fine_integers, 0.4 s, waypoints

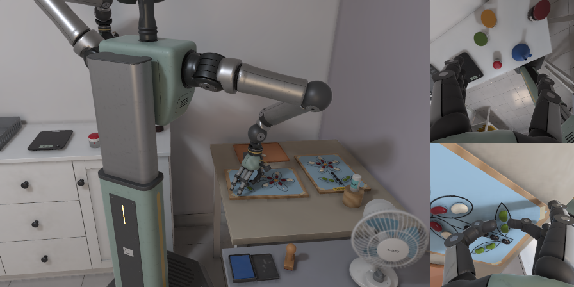R 216 -349 29, -9 4 -100, -89 44 10, 16, tips 0 -18 129, 23 84 142, 0 16 131, -23 83 143. L 341 443 427, 0 0 -100, 0 -100 0, 126, tips 0 76 145, 23 -74 147, 0 -74 147, -23 -74 147. Base. Camera -990 -733 839, 82 37 -44, 42 -91 1
21614,-34934,2889,16340,-26135,-1225,1619,0,-1806,12853,2303,8356,14226,0,1583,13084,-2303,8328,14254,34061,44267,42703,31408,0,-45,12610,0,7571,14488,2303,-7406,14655,0,-7406,14655,-2303,-7406,14655,0,0,0

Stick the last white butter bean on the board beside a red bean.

28104,-33990,4140,16037,-26332,-1262,1734,0,-1774,12865,2303,9875,13181,0,1641,13077,-2303,10190,12974,34081,44297,42690,31399,0,-31,12610,0,7571,14487,2303,-7406,14655,0,-7406,14655,-2303,-7406,14654,-1,5,0
